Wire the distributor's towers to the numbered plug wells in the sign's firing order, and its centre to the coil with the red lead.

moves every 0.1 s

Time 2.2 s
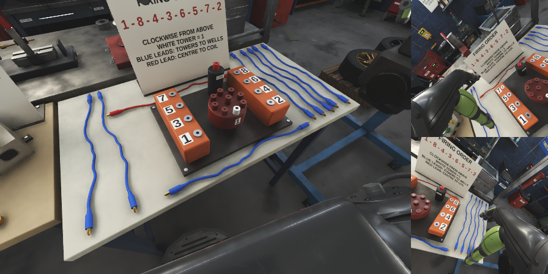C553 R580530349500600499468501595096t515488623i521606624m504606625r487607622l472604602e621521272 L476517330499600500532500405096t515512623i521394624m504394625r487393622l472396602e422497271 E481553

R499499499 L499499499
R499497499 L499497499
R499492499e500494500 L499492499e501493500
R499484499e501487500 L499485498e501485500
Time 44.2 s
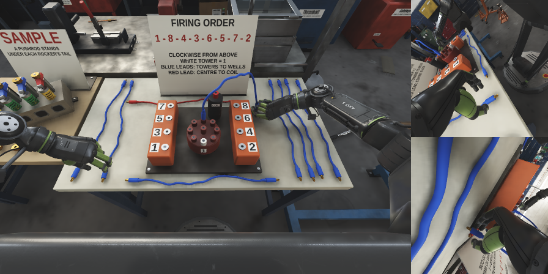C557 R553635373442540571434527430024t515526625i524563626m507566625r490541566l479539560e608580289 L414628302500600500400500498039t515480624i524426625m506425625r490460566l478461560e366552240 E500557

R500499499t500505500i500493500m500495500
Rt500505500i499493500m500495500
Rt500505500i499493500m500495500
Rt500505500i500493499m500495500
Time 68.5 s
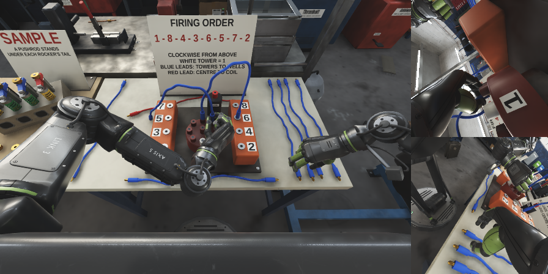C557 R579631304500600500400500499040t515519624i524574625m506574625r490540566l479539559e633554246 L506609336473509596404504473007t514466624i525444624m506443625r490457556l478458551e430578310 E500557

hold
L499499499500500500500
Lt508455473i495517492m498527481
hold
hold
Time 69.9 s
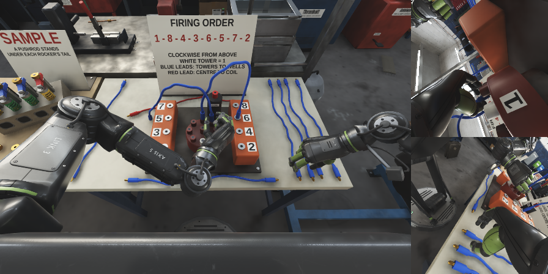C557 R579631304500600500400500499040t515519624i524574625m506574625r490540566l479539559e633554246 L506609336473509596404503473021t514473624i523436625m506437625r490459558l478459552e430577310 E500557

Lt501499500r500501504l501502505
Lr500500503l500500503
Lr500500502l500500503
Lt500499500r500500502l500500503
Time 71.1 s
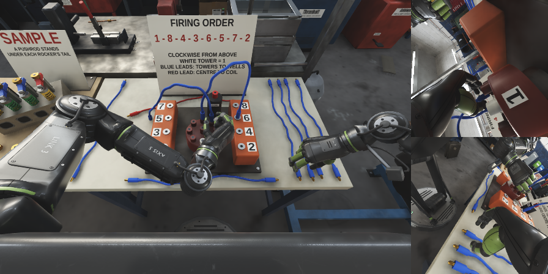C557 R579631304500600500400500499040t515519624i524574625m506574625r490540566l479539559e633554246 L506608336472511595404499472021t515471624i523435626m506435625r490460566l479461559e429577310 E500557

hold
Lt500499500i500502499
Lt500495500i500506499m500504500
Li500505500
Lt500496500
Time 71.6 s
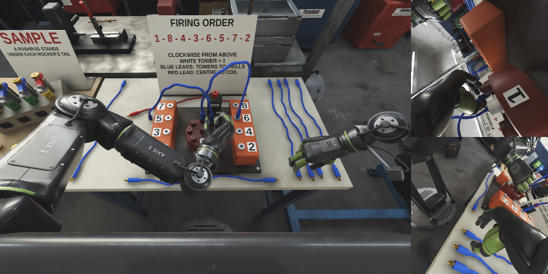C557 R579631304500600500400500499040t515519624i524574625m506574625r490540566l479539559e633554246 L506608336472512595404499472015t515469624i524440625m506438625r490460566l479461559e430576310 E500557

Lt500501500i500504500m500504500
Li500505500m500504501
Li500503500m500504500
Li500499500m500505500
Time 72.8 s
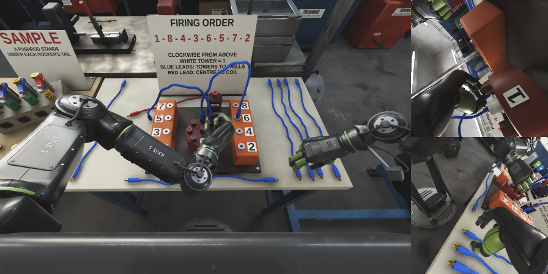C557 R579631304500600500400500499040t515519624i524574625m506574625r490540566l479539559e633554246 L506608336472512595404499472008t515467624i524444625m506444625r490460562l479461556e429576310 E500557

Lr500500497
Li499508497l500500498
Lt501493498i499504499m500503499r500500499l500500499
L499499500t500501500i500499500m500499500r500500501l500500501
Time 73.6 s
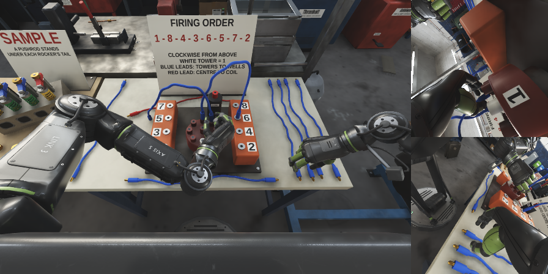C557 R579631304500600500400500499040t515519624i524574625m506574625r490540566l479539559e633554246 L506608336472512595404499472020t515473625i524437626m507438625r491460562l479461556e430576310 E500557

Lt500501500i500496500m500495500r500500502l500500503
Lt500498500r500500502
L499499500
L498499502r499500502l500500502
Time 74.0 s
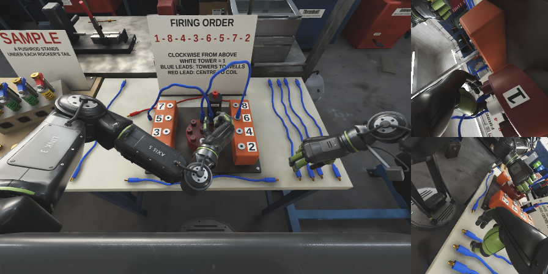C557 R579631304500600500400500499040t515519624i524574625m506574625r490540566l479539559e633554246 L506608336472512595404499472022t515472625i524435626m507435625r491460564l479461558e429576310 E500557

hold
Lr500500502
L499500499
hold
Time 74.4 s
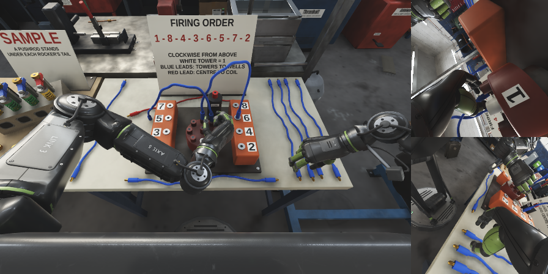C557 R579631304500600500400500499040t515519624i524574625m506574625r490540566l479539559e633554245 L506608337472512595404499472022t515472625i524435626m507435625r490460566l479461560e429576310 E500557

L499499499
hold
Lt500494500i500506500m500505500
hold
Li500507500m500505500
Lt500500499i500507499m500505500
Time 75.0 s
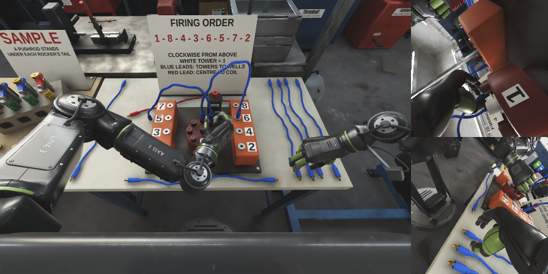C557 R579631304500600500400500499040t515519624i524574625m506574625r490540566l479539559e633554246 L506608337472512595404499472014t515469625i524440626m507440625r491460566l479461560e429576310 E500557

Lm500505500
Li500501499m500505500
Lm500505500
Lt500496499i499503499m500501499
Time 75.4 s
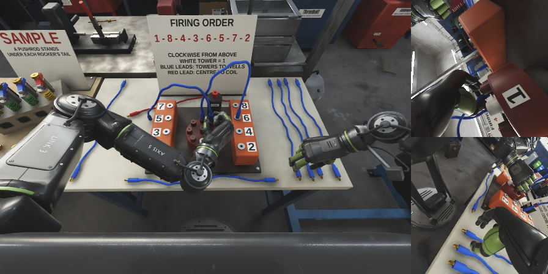C557 R579631304500600500400500499040t515519624i524574625m506574625r490540566l479539559e633554245 L506608337472512595404499472013t515471624i524442625m507444626r491460566l479461560e429576310 E500557

Lt501490498i499506499m499503498r500499498l500500498
Lt501485496i498508498m499505497r500500497
Lt501485496i498508497m499506497l501500497
Lt501485496i498509497m500507497r500500497l501499497
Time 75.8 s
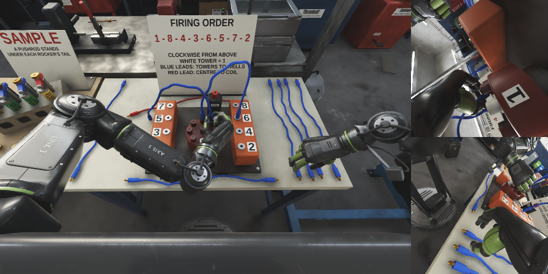C557 R579631304500600500400500499040t515519624i524574625m506574625r490540566l479539559e633554246 L506608337472512595404499472010t515469624i524443626m506444625r491460564l479461558e429576310 E500557

Lr500500497
Ll500500498
Lr499500497l500500498
Lt502480493i498512495m499509495l500500498
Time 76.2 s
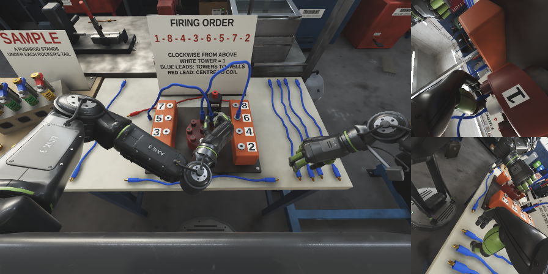C557 R579631304500600500400500499040t515519624i524574625m506574625r490540566l479539559e633554246 L506608337472512595404499472010t515469624i524443626m507444625r491460561l479460555e429576310 E500557

Lt504466485i496519492m498516491l500499498
L499498499t506455474i495525487m498522486r500499498l500499498
L499496499t506455474
L499494499t506454474i496526487m496522487l500499498
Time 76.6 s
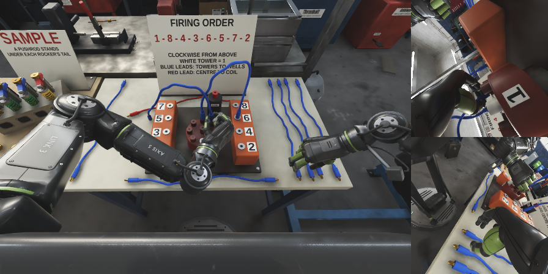C557 R579631304500600500400500499040t515519624i524574625m506574625r490540566l479539559e633554245 L506608337472512595404499472008t515467624i523444626m506445625r490459558l478459552e429576310 E500557

L499489499t506455474m498523486r500499499
L499484499
L499482498
L499479499r500499499e498486505
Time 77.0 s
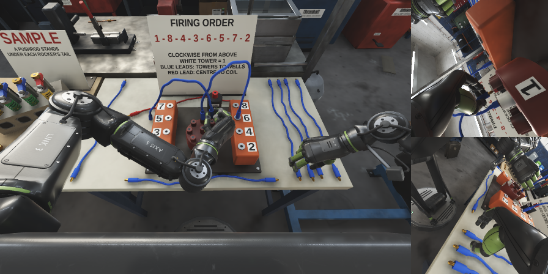C557 R579631304500600500400500499040t515519624i524574625m506574625r490540566l479539559e633554246 L506602337472511595404499472008t514468624i524445626m506445625r490459557l478459551e428574311 E500557

L499480499e500485505
L499483499500500500500
L499487499
L498492499
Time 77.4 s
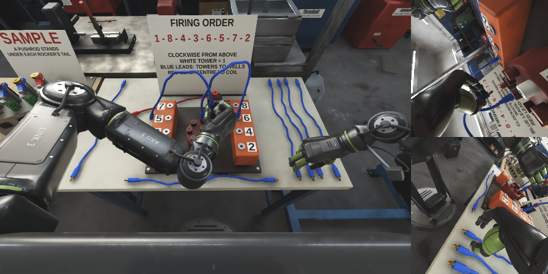C557 R579631304500600500400500499040t515519624i524574625m506574625r490540566l479539559e633554245 L506595337473512595404499472008t514468624i524445626m506445625r490458556l478458551e428569312 E500557

L499496499
L499498499
hold
hold
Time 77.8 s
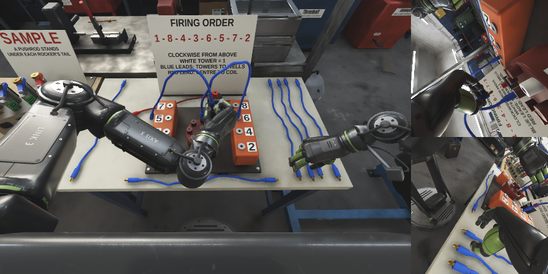C557 R579631304500600500400500499040t515519624i524574625m506574625r490540566l479539559e633554245 L506594337473512595404499472008t514468624i524445626m506445625r490458556l478458551e428568312 E500557

hold
L500510498501500501500
L501521498502500501500
L501523498502500501500
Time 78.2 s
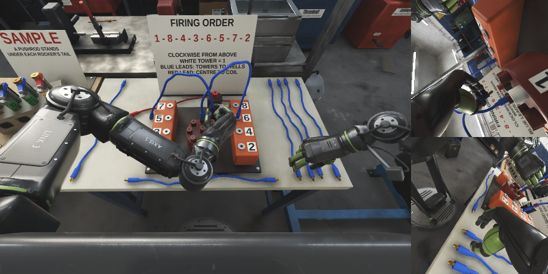C557 R579631304500600500400500499040t515519624i524574625m506574625r490540566l479539559e633554246 L506601336472510596404499472008t514468624i524445626m506445625r490458556l478458551e429572312 E500557

L501519499502500501500
L500513499e504506499
L499509499e503502500
L498506499
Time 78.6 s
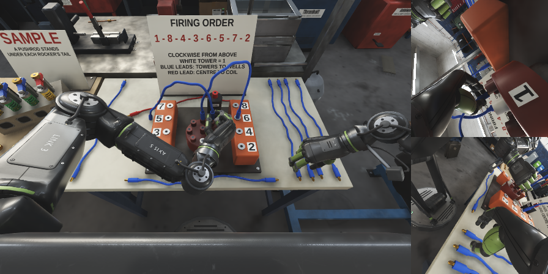C557 R579631304500600500400500499040t515519624i524574625m506574625r490540566l479539559e633554245 L507606336472508596404499472008t514468624i524445626m506445625r490458556l478458551e430575311 E500557

L498506499
L497507499
L496508498
L497507498
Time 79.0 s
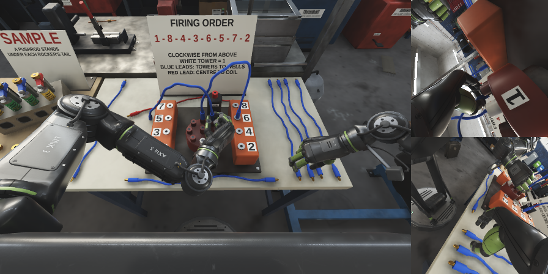C557 R579631304500600500400500499040t515519624i524574625m506574625r490540566l479539559e633554246 L506608337473507596404499473008t513468624i524445626m506445625r490458556l478458551e430577310 E500557

L497506499
hold
hold
hold
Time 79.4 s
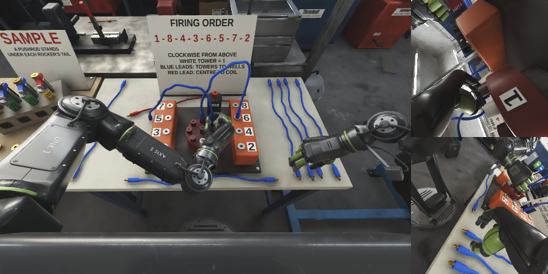C557 R579631304500600500400500499040t515519624i524574625m506574625r490540566l479539559e633554246 L506609337473508596404499473008t513468624i524445626m506445625r490458556l478458551e430577310 E500557

L496506498
L495509498
L494511498
L493513498
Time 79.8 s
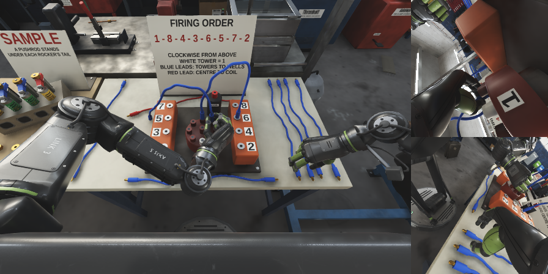C557 R578631304500600500400500499040t515519624i524574625m506574625r490540566l479539559e633554246 L506609337473507596404500473008t512467624i523444626m506445625r490458556l478458551e429578310 E500557

L492515499
L491517499
L491517498
L490516498496499502500
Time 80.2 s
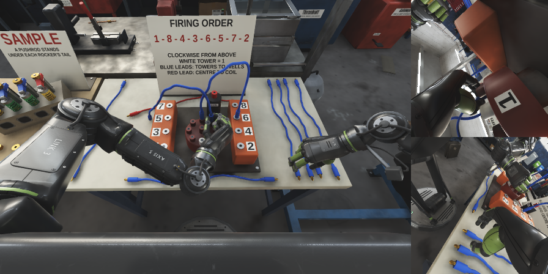C557 R578631304500600500400500499040t515519624i524574625m506574625r490540566l479539559e633554247 L505610337473506596404501473008t511467624i523444626m506444625r490458556l478458551e428579310 E500557

L491516499495499502500
L492515500494499502500
L493515500495499502500
L495515499497499502500
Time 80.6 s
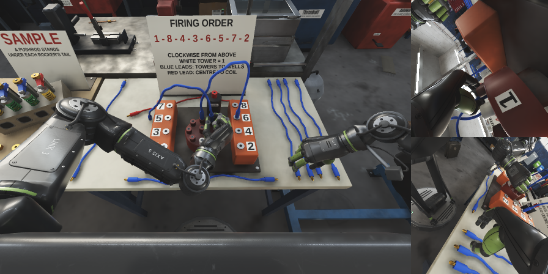C557 R578631304500600500400500499040t515519624i524574625m506574625r490540566l479539559e633554247 L505610337474507596404501474008t511467624i523444626m506444625r490458556l478458551e428578310 E500557

L495511499
L496505499497499503500e505497502
L497499499498499502500
L498495499
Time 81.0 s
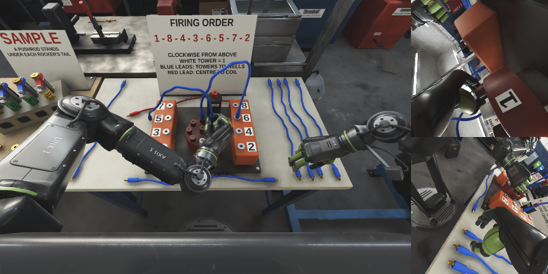C557 R578631304500600500400500499040t515519624i524574625m506574625r490540566l479539559e633554246 L506610336473508596404499473008t513467624i524444626m506444626r490458556l478458551e429577310 E500557

L499495499
hold
hold
L498498499t503475490i497514495m499512494
Lt499500500i500501500m500501500
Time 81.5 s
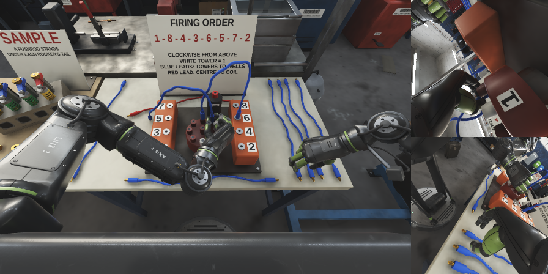C557 R579631304500600500400500499040t515519624i524574625m506574625r490540566l479539559e633554245 L506610336473509596404499473009t514467624i524443626m506444626r490458556l478458551e430577310 E500557

L499498498t500502500i500498500m500498500
L499498498t500504500i500496500m500496500
L499498497t500508499i501488499m500489499r500501502l500501501
L500497495t500520499i499478498m500479499r500503503l501503503
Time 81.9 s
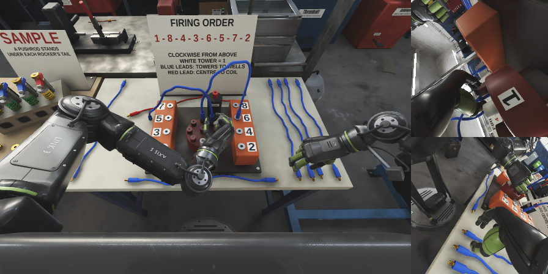C557 R579631304500600500400500499040t515519624i524574625m506574625r490540566l479539559e633554245 L506609336473509596404499473022t514473624i525436626m506436626r490459557l478459552e430577310 E500557

L500496493499505501500t501514500i499483499m500483499r500501506l501502505
L499495492498510502500t501508501i499491500m500490500r500501504
L498494490497513502500t500500501r500500503
L498493487496516503500r500500502l500500502e479477501
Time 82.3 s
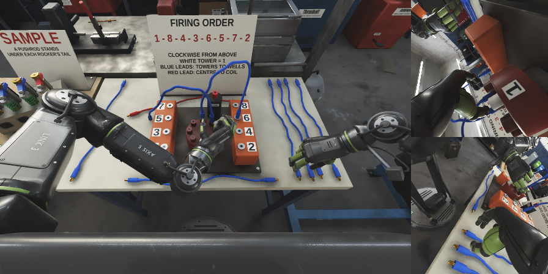C557 R579631304500600500400500499040t515519624i524574625m506574625r490540566l479539559e633554245 L507607332487512599401495488047t515485625i524422626m506422625r490460562l479461556e425573310 E500557

L497493486496517503500r500500502e475472501
L494493487496518504500t500499500r500500502l500500502
L492493489496518504500r500500502l500500502
L490493491496517504500r500500502
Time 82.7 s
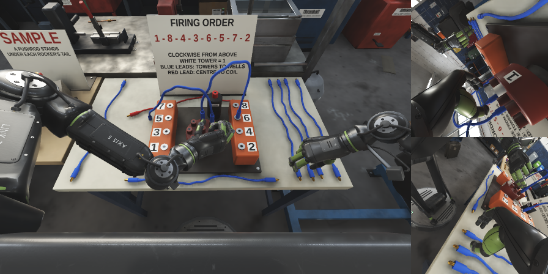C557 R579631304500600500400500499040t515519624i524574625m506574625r490540566l479539559e633554245 L506605327513518598402489515046t515484625i524423626m506422625r490460565l478461558e413561309 E500557

L487493492496517504500l500500502
L483493493496517505500
L480494495496517506500
L478495496496517506500
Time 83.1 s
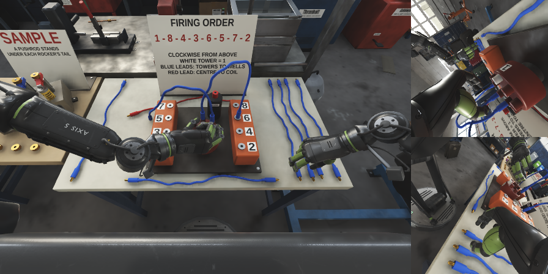C557 R579631304500600500400500499040t515519624i524574625m506574625r490540566l479539559e634554245 L499603325535525590410483540046t515484625i524423626m506422625r490460566l478461560e398548300 E500557

L473495498496517506500
L469495500496517506500
L464497502496517506500
L460499504497516507500
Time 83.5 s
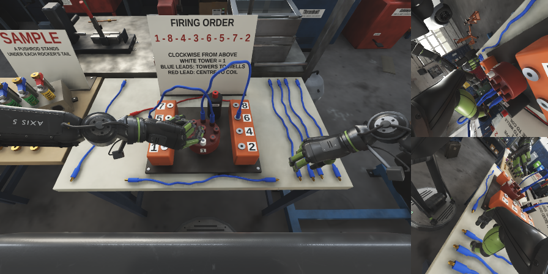C557 R579631304500600500400500499040t515519624i524574625m506574625r490540566l479539559e634554246 L486602325554534577425478562046t515484625i524423626m506422625r490460566l478461560e380545282 E500557

L454501506497515508500
L451502507497514507500
L450504508497513506500
L450505509497512505500
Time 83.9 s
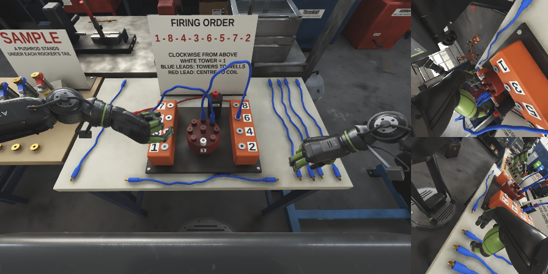C557 R579631304500600500400500499040t515519624i524574625m506574625r490540566l479539559e634554246 L465604328564543563441474577046t515484625i524423626m506422625r490460566l478461560e372551267 E500557

L450507510498510504500
L451510510498509504500
L451514510498508503500e500500501
L452516510499507502500e502501505
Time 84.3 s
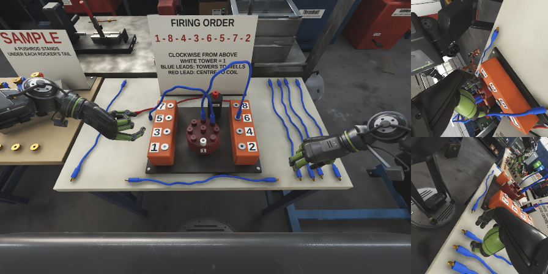C557 R579631304501600500400501499040t515519624i524574625m506574625r490540566l479539559e634554246 L443609332570548553453474585046t515484625i524423626m506422625r490460566l478461560e371552264 E500557

L454519510499506501500e504504510
L456523509499506499500
L462526508500506498500
L470527507500506498500
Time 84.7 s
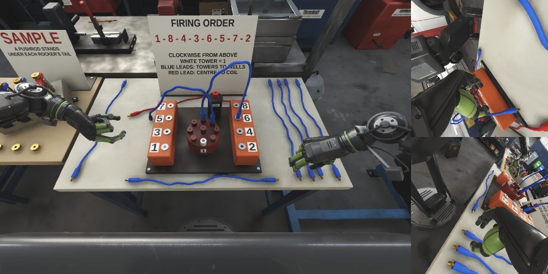C557 R579631304501600500400501499040t515519624i524574625m506574625r490540566l479539559e634554246 L425620335575547546461476589046t515484625i524423626m506422625r490460566l478461560e373555268 E500557

L482526506
L493524504500502499500
L499514502
L500504500
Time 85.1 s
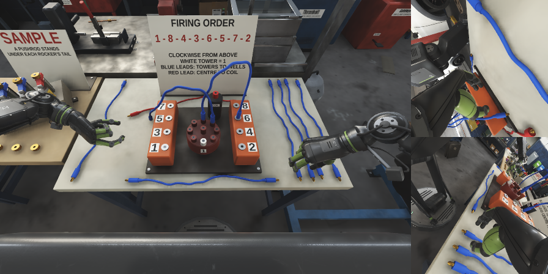C557 R579631304501600500400501499040t515519624i524574625m506574625r490540566l479539559e634554245 L422628337578546543463477590046t515484625i524423626m506422625r490460566l478461560e376560275 E500557

L500499499
hold
hold
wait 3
L501499499
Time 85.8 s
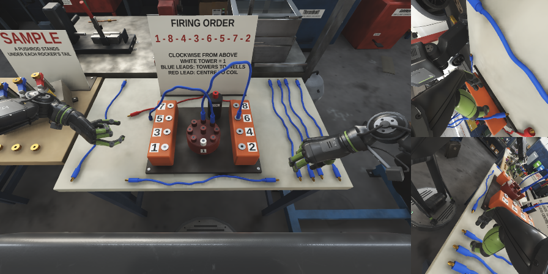C557 R579631304501600500400501499040t515519624i524574625m506574625r490540566l479539559e634554246 L422628337577546543463477590046t515484625i524423626m506422625r490460566l478461560e376560275 E500557

hold
hold
hold
L502495505503501499500
L506493512506502498500
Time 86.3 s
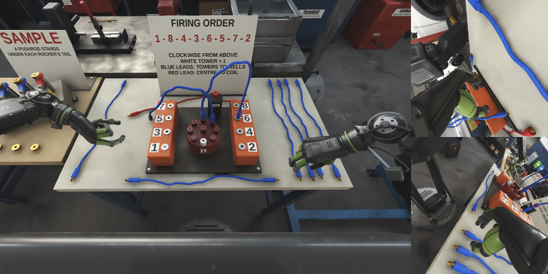C557 R579631304501600500400501499040t515519624i524574625m506574625r490540566l479539559e634554246 L422627338578545544464476590046t515484625i524423626m506422625r490460566l478461560e377560275 E500557

L513498521509503498500
L518505526510503498500
L521508526511504498500
L521508522510504498500
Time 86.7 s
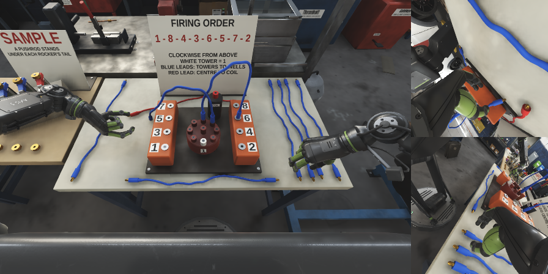C557 R579631304501600500400501499040t515519624i524574625m506574625r490540566l479539559e634554246 L428628347581537545467466588046t515484625i524423626m506422625r490460566l478461560e382563283 E500557

L519509516507503499500e515508516
L516508511505502499500e513506514
L510505506
L503501501501500500500
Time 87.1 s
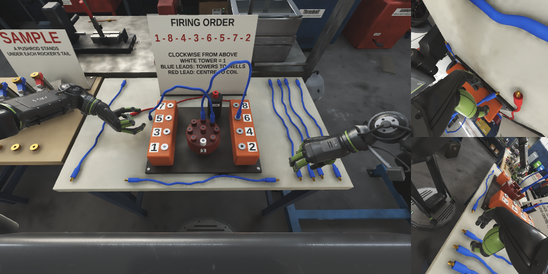C557 R579631304501600500400501499040t515519624i524574625m506574625r490540566l479539559e634554245 L436631354584531545470458585046t515484625i524423626m506422625r490460566l478461560e388566289 E500557

hold
hold
hold
hold
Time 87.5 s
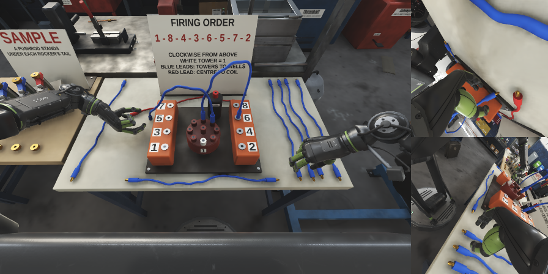C557 R579631304501600500400501499040t515519624i524574625m506574625r490540566l479539559e634554245 L436631354584531545470457585046t515484625i524423626m506422625r490460566l478461560e388566289 E500557

L506503503t500495500i500506500m500505500
L513507506
L515508507501500499500t500495500i500506500m500505500
L512507506t500495500i500506500m500505500
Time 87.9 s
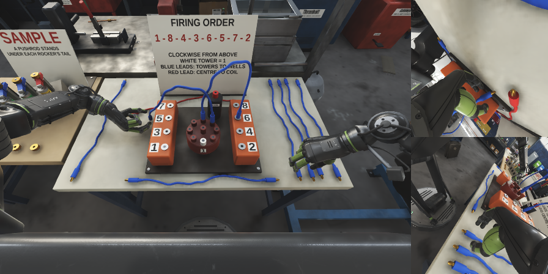C557 R579631304501600500400501499040t515519624i524574625m506574625r490540566l479539559e634554245 L441635357584530545470457585036t515479625i524429626m506428625r490460566l478461560e391568291 E500557

L508505504t500495500i500506500m500505500
L505502502t500495500i500506500m500505500
Lt500495500i500506500m500505500
Lt500495500i500506500m500505500
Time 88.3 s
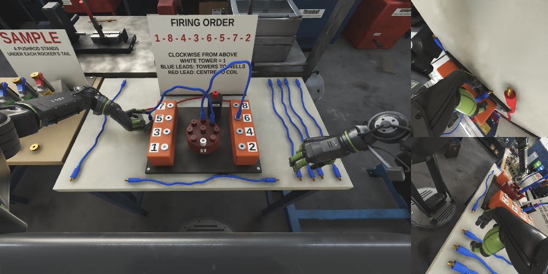C557 R579631304500600500400501499040t515519624i524574625m506574625r490540566l479539559e634554245 L443636358584530545470457585023t515473625i524436626m506434625r490460566l478461560e393570293 E500557

Lt500495500i500507500m500505500
L500499499500501499500t500495500i500507500m500505500
Lt500495500i500507500m500505500
L500499499500500500500t500497500m500505500
